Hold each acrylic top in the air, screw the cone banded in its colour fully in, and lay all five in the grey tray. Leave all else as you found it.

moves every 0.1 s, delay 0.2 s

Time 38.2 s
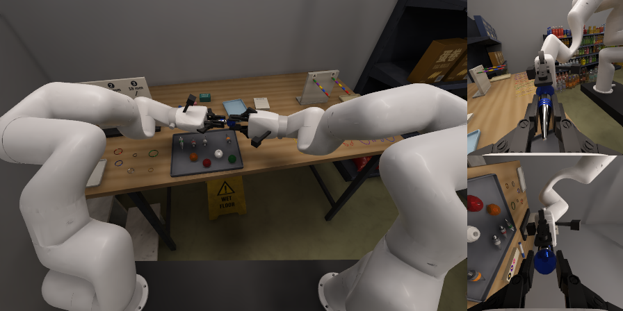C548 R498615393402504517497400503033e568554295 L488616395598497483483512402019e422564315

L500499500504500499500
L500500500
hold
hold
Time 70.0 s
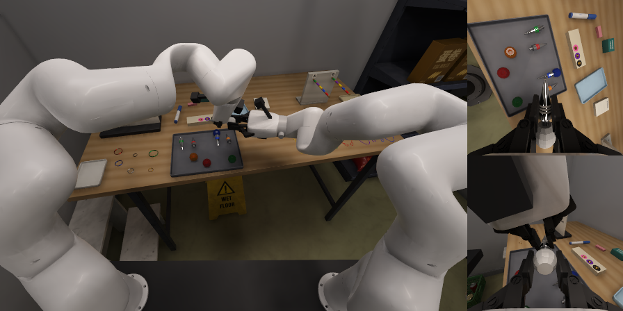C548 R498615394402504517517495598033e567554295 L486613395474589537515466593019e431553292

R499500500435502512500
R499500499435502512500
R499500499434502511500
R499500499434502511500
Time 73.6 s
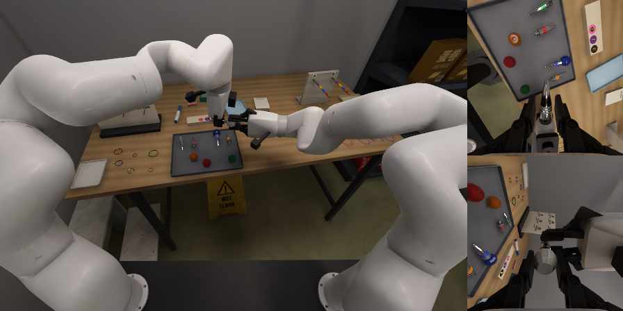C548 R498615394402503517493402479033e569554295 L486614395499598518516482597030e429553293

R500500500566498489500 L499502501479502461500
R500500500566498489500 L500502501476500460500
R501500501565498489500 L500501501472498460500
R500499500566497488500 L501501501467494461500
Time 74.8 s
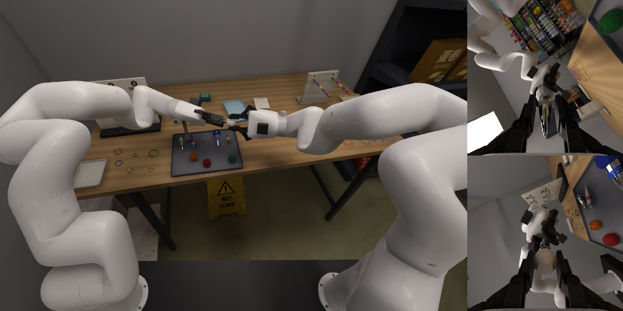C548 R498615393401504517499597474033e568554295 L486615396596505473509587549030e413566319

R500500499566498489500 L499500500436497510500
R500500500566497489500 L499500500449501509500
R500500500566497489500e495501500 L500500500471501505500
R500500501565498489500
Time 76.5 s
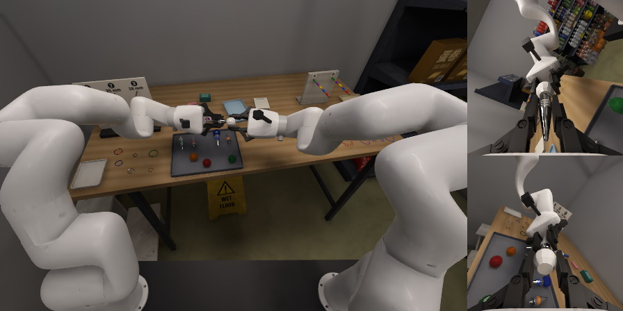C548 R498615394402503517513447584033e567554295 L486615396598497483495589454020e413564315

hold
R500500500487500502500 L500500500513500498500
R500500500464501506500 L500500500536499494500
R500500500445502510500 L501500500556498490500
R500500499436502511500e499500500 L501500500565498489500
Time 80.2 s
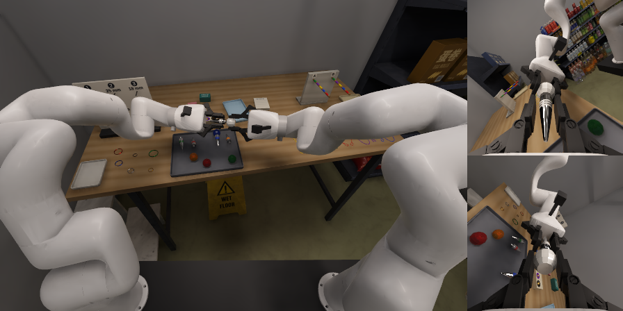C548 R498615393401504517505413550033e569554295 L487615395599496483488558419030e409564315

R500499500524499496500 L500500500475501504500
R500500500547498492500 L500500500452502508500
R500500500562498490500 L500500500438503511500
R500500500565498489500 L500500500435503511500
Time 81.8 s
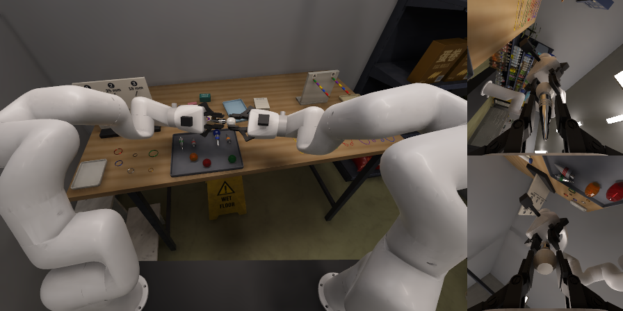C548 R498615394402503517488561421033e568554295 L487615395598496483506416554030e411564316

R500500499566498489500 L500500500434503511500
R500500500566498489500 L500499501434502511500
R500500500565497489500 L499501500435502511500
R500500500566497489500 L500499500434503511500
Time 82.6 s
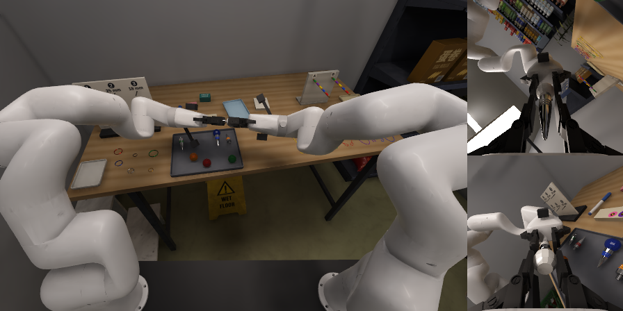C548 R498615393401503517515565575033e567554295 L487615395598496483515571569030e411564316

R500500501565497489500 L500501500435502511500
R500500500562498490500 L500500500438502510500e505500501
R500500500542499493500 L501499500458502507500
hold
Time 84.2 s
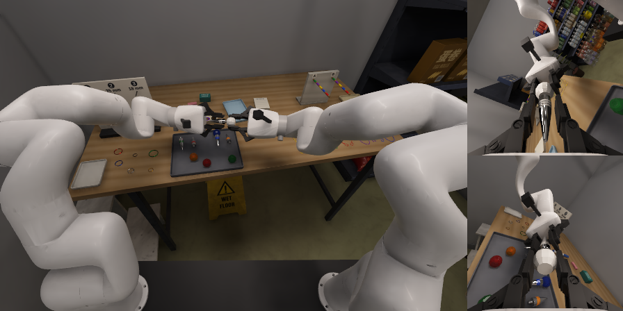C548 R498615394402504517512446583033e566554295 L487615395598497483495589454030e413564315

hold
hold
R500500500487500503500 L500500500513499497500
R500500500463501507500 L500500500536499493500
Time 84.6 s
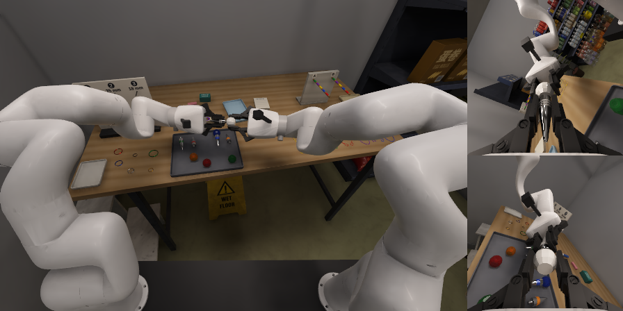C548 R498615394402504517512446583033e566554295 L487615395598497483495589454019e413564315

R500500500444502510500 L500500500556498490500
R500500500436503511500 L500500500565498489500
R501500499434502511500 L500500499566497489500
R501500500433502511500 L500500499566497489500
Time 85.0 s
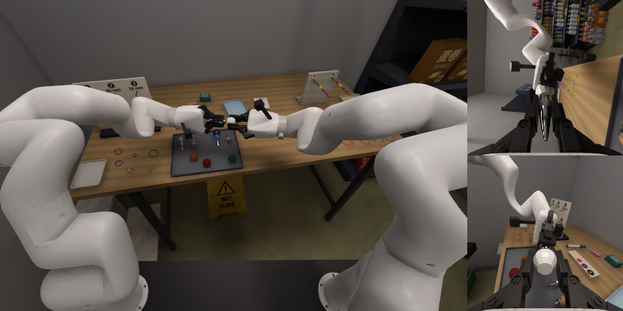C548 R498615394401503517517494598033e567554295 L487615395598496483504600502019e413564316

R501499500434502511500e499500499 L500499500566498489500
R500499500435503511500e498500499 L500499500566498489500
R500500500434503512500 L500500500567498489500
R500500500434502512500 L500501500566498489500
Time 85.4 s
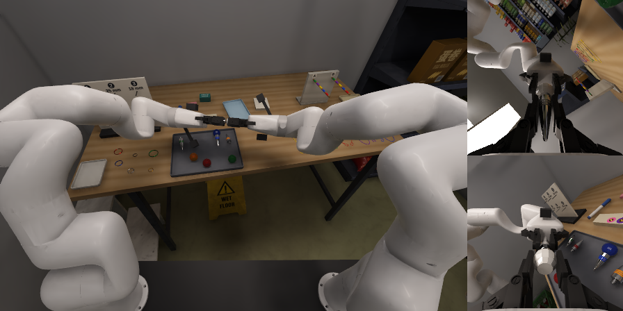C548 R498615393401504517514574565033e567554295 L487615395599497483516560578019e412563315

R500499500434502512500 L500500500566498489500
R500499500434502511500 L500500500566498488500
R500500499435502511500 L500500499565498488500
R500500500434502511500 L500500500566498489500
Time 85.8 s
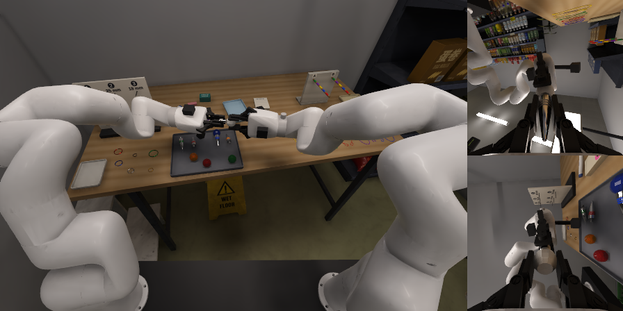C548 R498615393402503517500599483033e567554295 L487615395599497483515475596019e412564315

R500499500434502512500 L500499500566497489500
R500499500434502511500 L500499501566497489500
R500500500434502511500e498500500 L500500500566498488500
R500500500434502511500 L500500500566498488500
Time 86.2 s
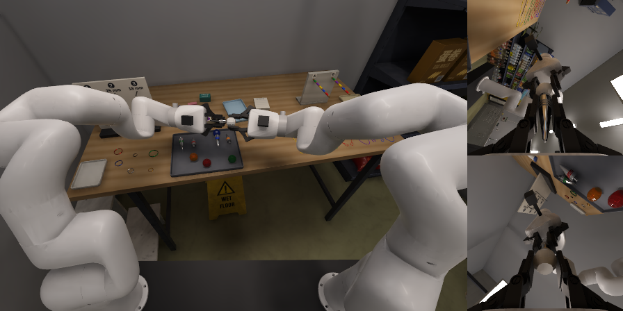C548 R498615393402503517487549414033e568554295 L487615395598497483504409541019e411564315

R500501500434502512500 L500500500566498488500
R500500500434502512500 L500500501566497488500
R500501500435502511500 L500500500565497488500
R500500500434502511500 L500500500566497488500
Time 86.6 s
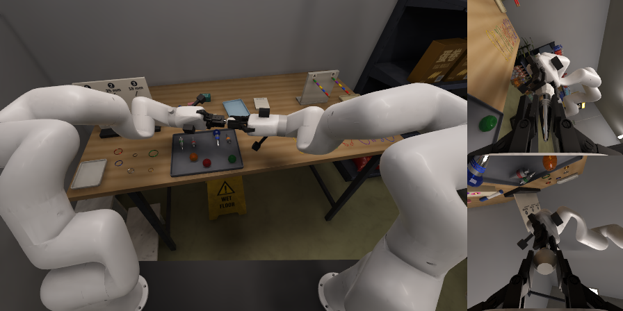C548 R498615394401503517483463409033e568554295 L487615395598497483489411456019e411564315

R500500500434502511500 L500500500566497489500
R501500500434503511500 L500499501567497489500
R500500500434503511500 L500500501566497489500
R500500500434503511500e498500499 L500500500566498489500
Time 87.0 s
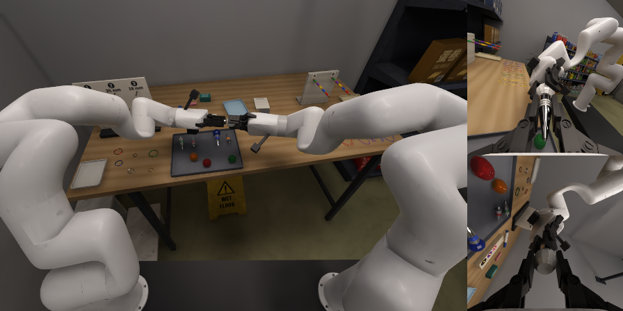C548 R498615394401503516492404472033e569554295 L488615395598496483483479404019e410564315

R501501500447502509500 L500500500553498491500
R500500500470501505500 L500500500530499495500
hold
hold
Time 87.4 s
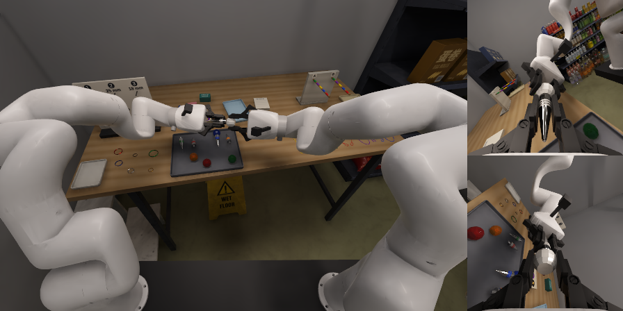C548 R498615394402503517505412546033e569554295 L488615395598496483488555417019e410564316

hold
L500500500500500500511
R500500500500499500500
hold
hold
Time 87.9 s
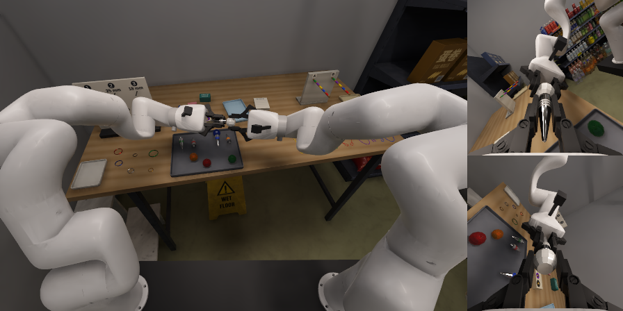C548 R498615394402503517506413550033e569554295 L488615395598496483488558419019e410564316

R501499500513500498500 L500500499487501503500
R500499500536499494500 L500500500463501507500
R500499499556498491500 L500499500444502510500
R500500500564498489500 L500500500435502511500
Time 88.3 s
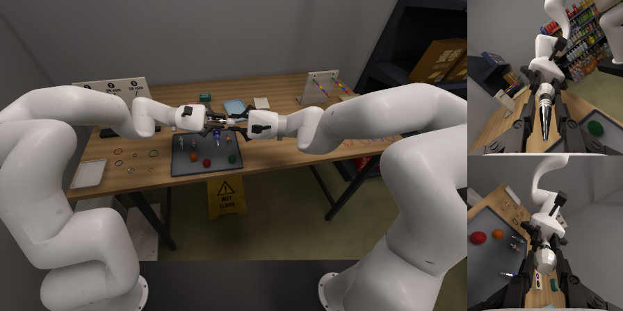C548 R498615394401504517505413549033e569554295 L488615395598496483488557419030e410564316

R500500500565498489500 L500500500434502511500
R500500500566498489500 L500500500434502511500
R500500500566497489500 L500500499434502511500
R501499500566498489500 L500500500434502511500
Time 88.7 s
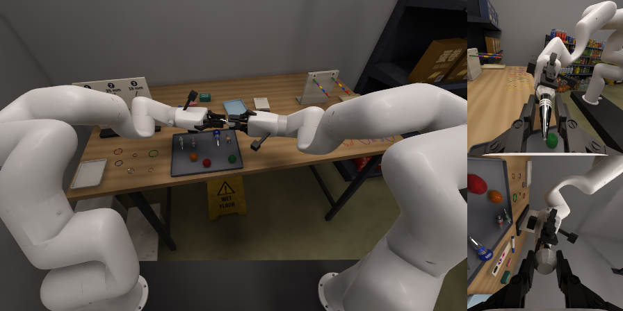C548 R498615394402504517491405469033e569554295 L487615395599497483483476404030e410564315

R501499500565498489500e497500499 L500500500434502511500
R499499499566498489500 L500500500434502511500
R499500500566498489500 L500500500434502511500
R500500500566498489500 L500500500434502511500
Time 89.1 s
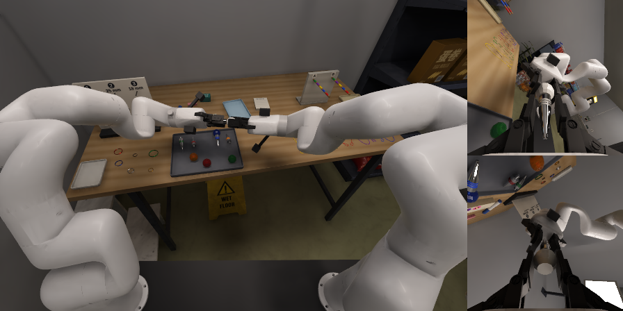C548 R498615393402503517483465408033e569554295 L488615395599497483490409459030e410564315

R500500500565498489500 L501500500435503511500
R500500499565498489500 L500500500435503511500
R500500500566497489500 L500500500434502511500
R500500500566497489500 L500500500434502511500
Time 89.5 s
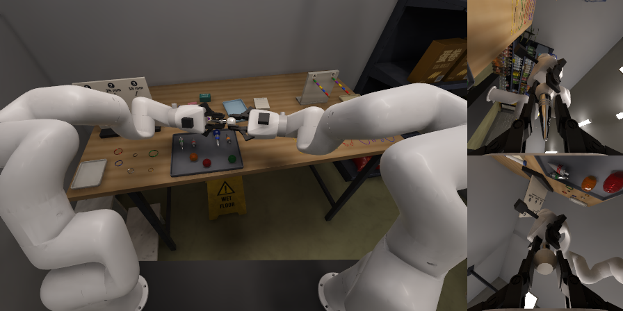C548 R498615393402503517487551415033e568554295 L488615395599497483504410544030e411564315

R500500500566498489500e496501499 L500500500434502511500
R499501499566498489500 L500500500434503511500
R500500499566498489500 L499500500434503511500
R501500501566498489500 L500500500434503511500
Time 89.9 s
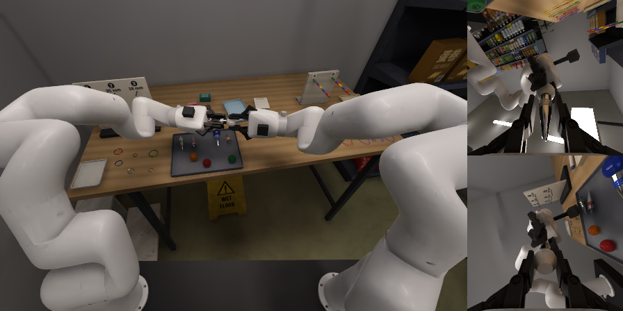C548 R498615393401503517501599485033e568554295 L488615395599496483516478596030e411564315

R500500500566497489500 L500500500434502512500
R499500500566497489500 L500500500435502512500
R500500500566498489500 L501499500434502511500
R500499500566498489500e497500499 L500501500434502511500
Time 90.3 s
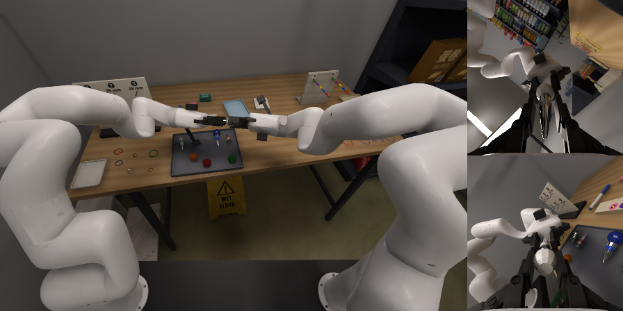C548 R498615393402503517514573567033e567554295 L487616395598496483515562577030e412564315

R500500500566498489500e496500499 L500500500434502511500
R500500500566498489500e496501500 L500500500434503511500
R501500501553498491500 L500500500447502509500
R500500500529499495500 L500500500471501505500
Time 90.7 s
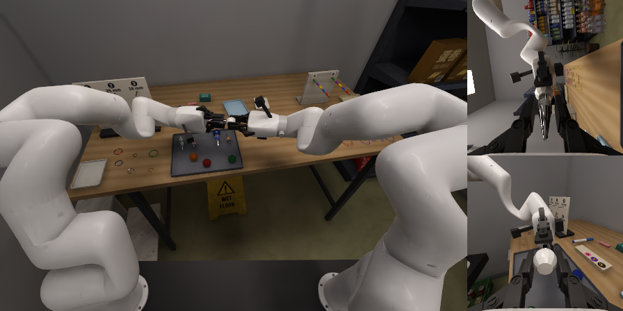C548 R498615393401504517517492598033e566554294 L488615395599497483503600500030e412564315

hold
R500500500501500500500 L500500500499500500500
hold
hold
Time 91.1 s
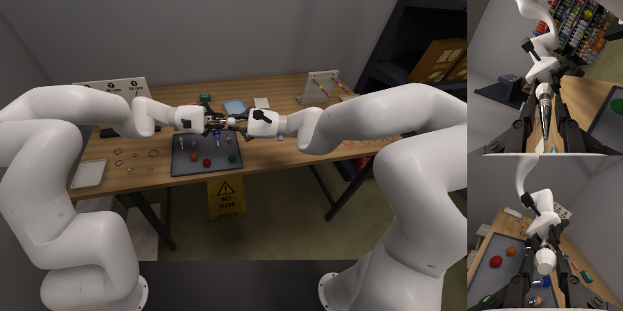C548 R498615393402504517512447584033e566554295 L487615395599497483495589454030e412564315

R500500500 L500500500500500500470
hold
hold
hold
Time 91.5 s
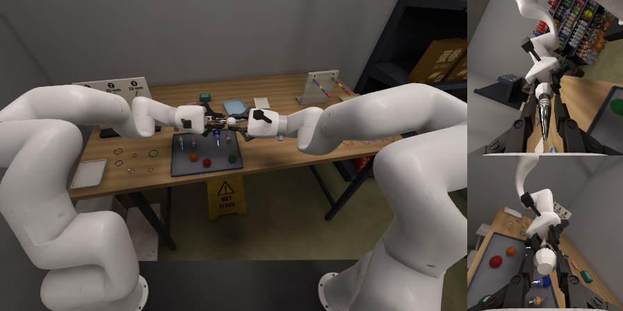C548 R498615394402503517513447584033e566554295 L488615395598497483495588453023e412564315

R500500500497500501500 L500500500504500499500
R500500500477501504500 L500500500524499496500
R500500500454501508500 L501500500546498492500e503500500
R500500500440502510500 L501500500560498490500
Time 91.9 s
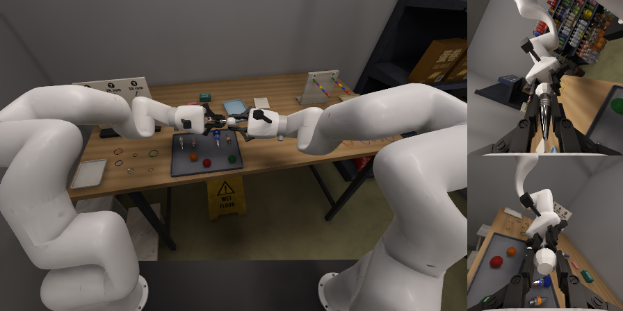C548 R498615393402503517513449585033e566554295 L488615395598497483496590457019e412564315

R500500500437502511500 L501500500563498489500
R499499499437502511500 L500500500564498489500
R500500499436502511500 L501500499564498489500
R500499499436502511500 L501499499565498489500
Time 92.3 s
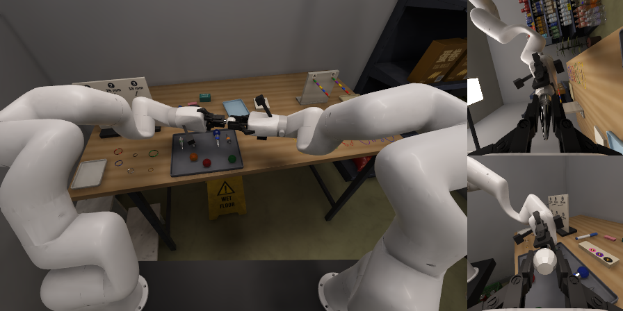C548 R498615394402503517517525595033e567554295 L488616395599496483509594532019e413564315

R500499500436502511500 L500500500564498489500
R500499500437502511500e498500500 L500500500564498489500
R500500500436502511500 L500500500564498489500
R499500500436502511500 L500500500563498489500
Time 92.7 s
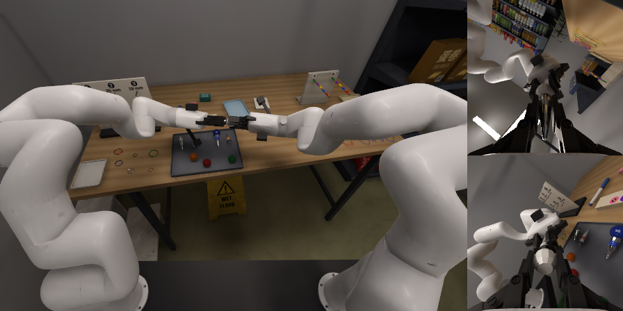C548 R498615393402504517511590542033e568554295 L488615395598496483517535592019e412564315

R500500500436502511500 L500500500564498489500
R500499500437502511500 L501499500563498489500
R500499500436502511500 L501499500564497489500
R500500500436502511500 L500500500564497489500
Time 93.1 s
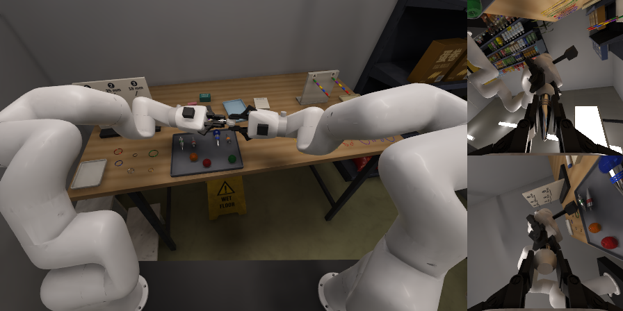C548 R498615393402503517496591460033e568554295 L488616395598497483513451586019e412564316

R500500500436502511500 L500500500565497489500
R500500500437502511500 L500500500564498489500
R500500500436502511500e498500499 L500500500564498489500
R500500500436502511500 L500500500563498489500
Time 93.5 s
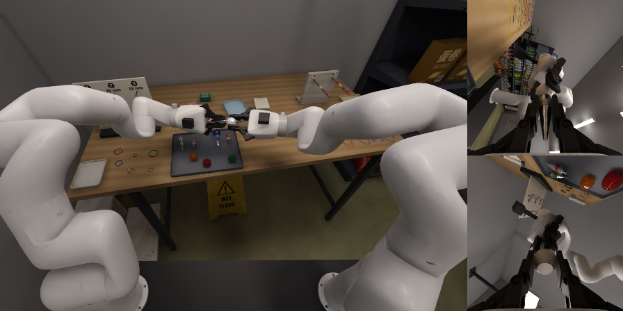C548 R498615393401503517485528405033e569554295 L488615395599497483500402520019e411564315

R500500500436502511500 L500500500564498488500
R500500501436502511500 L500500501564498489500
R500500500436502511500 L500500500564498489500
R500500500436502511500 L500500500564497489500
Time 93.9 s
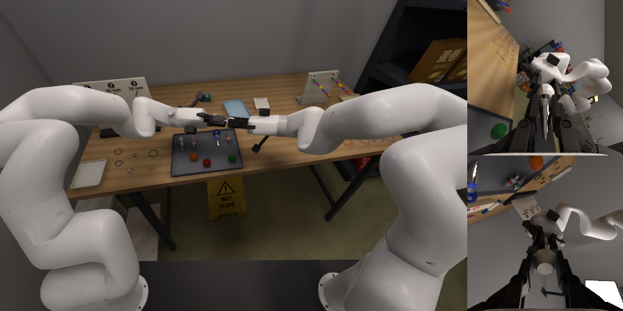C548 R498615393401503517484445418033e568554295 L488615395598497483487422439019e411564315

R500500500438502510500 L500500500561497489500
R500500500453502507500 L500500501546498492500
R500500500470502505500 L500499501531499495500
R500500500483501503500 L500500500518500497500
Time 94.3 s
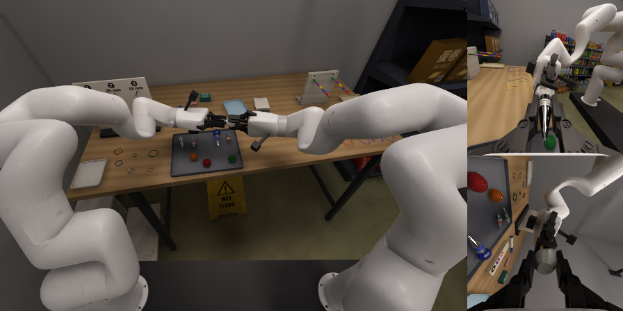C548 R498615394401503517494401486033e569554295 L488615395599496483483493402019e410564315

R500500500490500502500 L500501500511499498500
R500499500494500501500
hold
hold
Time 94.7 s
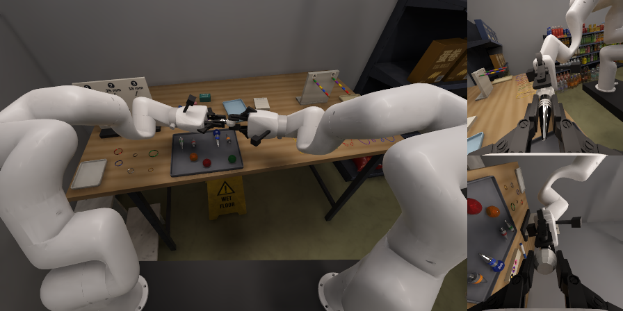C548 R498615394402504517498400508033e569554295 L488615395599496483484517403019e410564316

L500500500
hold
L500500500500500500511
hold
R500500500
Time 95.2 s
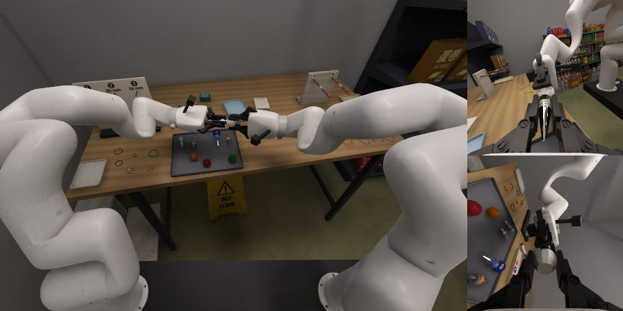C548 R498615394402504517498400509033e569554295 L488615395599496483484517403019e410564315

hold
L500500500504499505500
L500500500509497514500
L501498499513494523500
